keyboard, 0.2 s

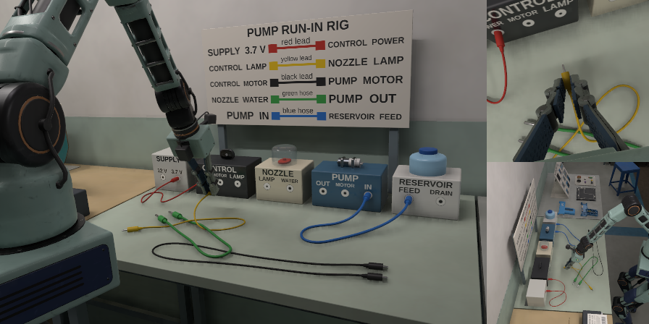R -111 343 1094, 20 91 36, 89 -1 -45, 12. Base. Camera 416, -2 25 97, 100 6 0

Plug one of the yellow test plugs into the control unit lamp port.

> x12
